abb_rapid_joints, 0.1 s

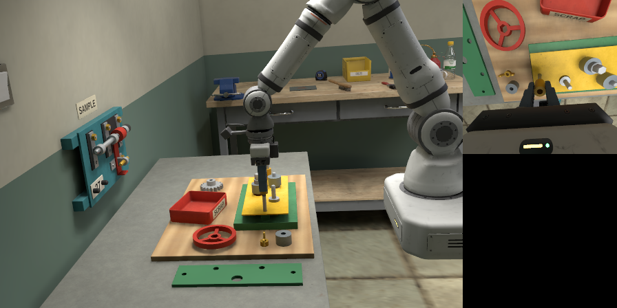R joints -5 20 120 0 39 3, 497 35 134, 0 0 -100, 3 -100 0, 21. Torso joints 509. Base. Camera 389 1242 589, 15 -95 -29, -99 -13 -8
MoveAbsJ [-4.7,20.5,120.4,-0.1,39.3,3.3], vmax, fine, tool0;
g_MoveTo 21.1;
Set_torso [509.2];
Set_base [0.0,0.0,0.0];

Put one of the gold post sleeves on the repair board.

MoveAbsJ [-5.4,18.8,118.6,-0.1,42.8,4.0], vmax, fine, tool0;
g_MoveTo 0.0;
